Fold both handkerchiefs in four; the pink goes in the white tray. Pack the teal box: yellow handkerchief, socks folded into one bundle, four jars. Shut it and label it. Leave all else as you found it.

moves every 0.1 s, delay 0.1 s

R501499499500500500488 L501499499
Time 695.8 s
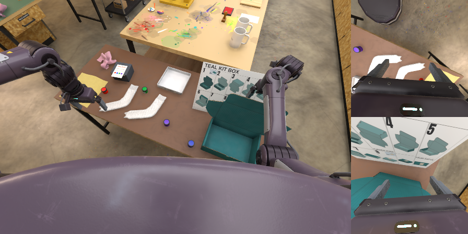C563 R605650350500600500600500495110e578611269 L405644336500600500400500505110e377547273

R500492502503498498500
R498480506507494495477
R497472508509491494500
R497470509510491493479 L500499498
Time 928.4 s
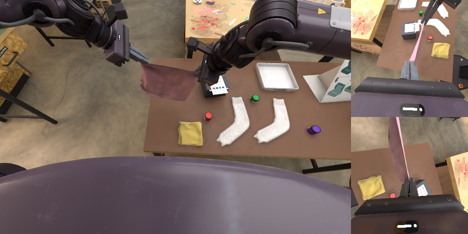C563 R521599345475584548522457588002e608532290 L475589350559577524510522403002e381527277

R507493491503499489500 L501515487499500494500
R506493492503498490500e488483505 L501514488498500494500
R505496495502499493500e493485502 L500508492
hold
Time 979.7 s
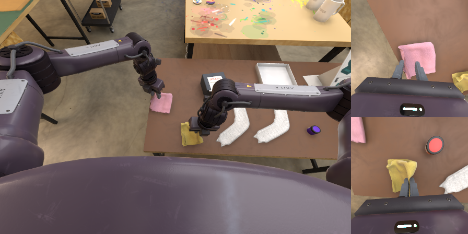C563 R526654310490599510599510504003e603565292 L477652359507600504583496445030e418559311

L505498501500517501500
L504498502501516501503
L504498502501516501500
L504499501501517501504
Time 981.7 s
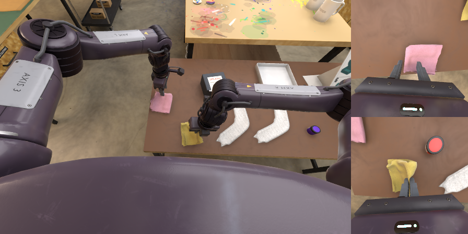C563 R526654310490599510599510504003e603565292 L486650365500600502474502403038e437550316

L498500499500500500500
L499499499500500500503
hold
hold
hold
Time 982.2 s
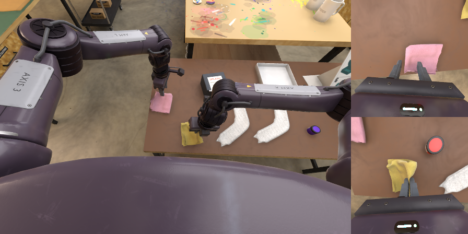C563 R526654310490599510599510504003e603565292 L486650365500600502474502404041e437550316

L496511501498499500500
L492521502496498501500
L494522501496498501500
L498517500496499501500
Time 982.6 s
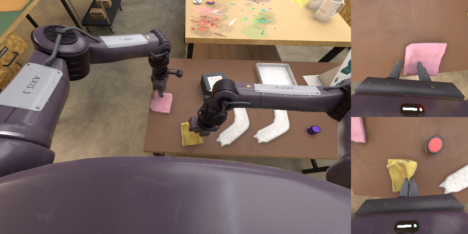C563 R526654310490599510599510504003e603565292 L484657366499600497476497403041e441555316

L500513498497499501500
L500510498498499501500
L499507499
L499504498
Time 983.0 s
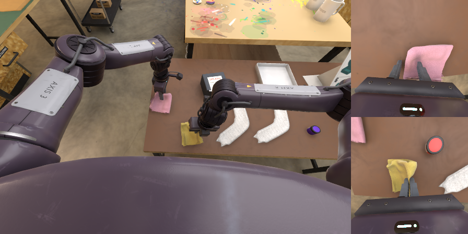C563 R526654310490599510599510504003e603565292 L484663366498600493477493403041e447559316

L499502499500499499500
L499502498500499500497
L499503498
L499503498500500500493
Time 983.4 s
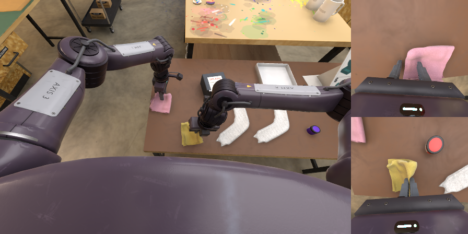C563 R526654310490599510599510504003e603565293 L484663366498600494478494403041e447559316

hold
L498502497499501500496
L498502497500502500500
L498502496500501500495
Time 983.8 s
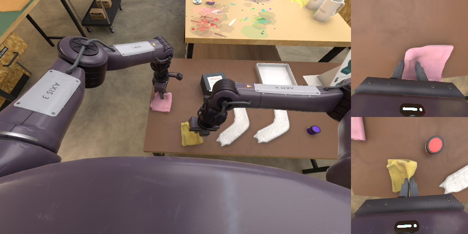C563 R526654310490599510599510504003e603565292 L484663367499600495476494403031e447559316

L499502496500501500500
L499502497500501500496
L499502498500501500500
L499502498501501500495
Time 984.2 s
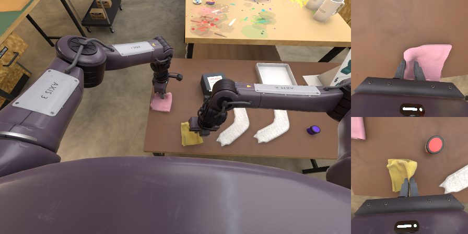C563 R526654310490599510599510504003e603565293 L484663366499600494475494403023e447559316

hold
L499502499501501500495
hold
L499502499501501500495
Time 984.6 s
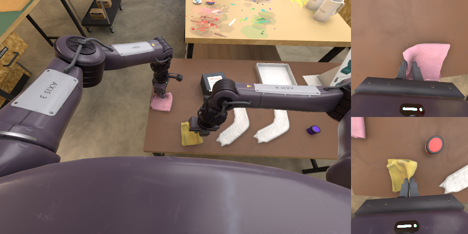C563 R526654310490599510599510504003e603565293 L484663366499600495474495404015e446559316

hold
L499502499501501499496
hold
L499502498501501500495
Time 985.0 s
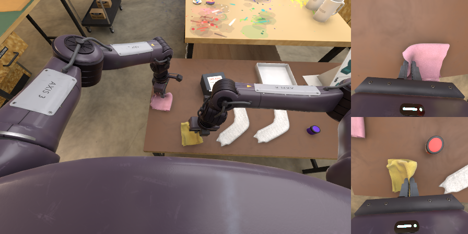C563 R526654310490599510599510504003e603565293 L484663366499600496472496404010e445558316

L499502498501501500495
hold
hold
L499500498
L499497497
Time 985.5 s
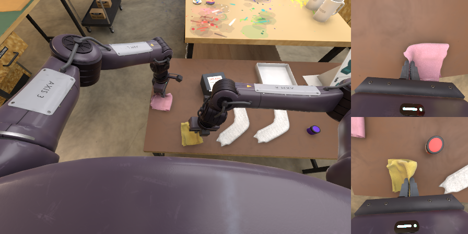C563 R526654310490599510599510504003e603565293 L484663366499600497472497404003e444558316

L499494497
L499492498500499500500
L499490496
L498488495
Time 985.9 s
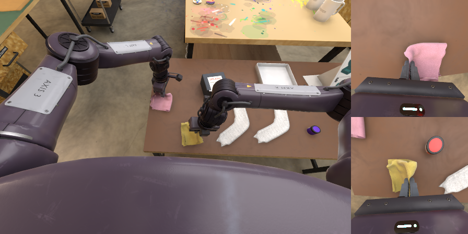C563 R526654310490599510599510504003e603565292 L484661366499600497472497404003e442556316

L498487496500499500500
L498488496
L499488495
L499489495500499500500
